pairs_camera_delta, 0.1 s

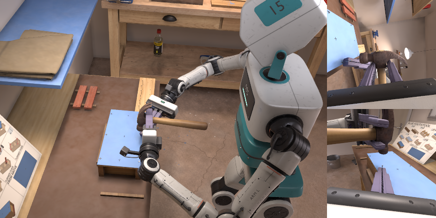R -79 99 1433, -52 76 -39, -84 -39 37, 2. L -55 26 1357, -3 -67 75, 7 -75 -66, 33. Base. Camera 1974, 6 -75 -66

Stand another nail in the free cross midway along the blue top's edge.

R: position x=+0 y=+0 z=+0 rotation rx=+0.0 ry=+0.1 rz=+0.1 grip=+12 | L: position x=+0 y=-1 z=-1 grip=-32 | base forward=+0 left=+0 turn_left=+0.0
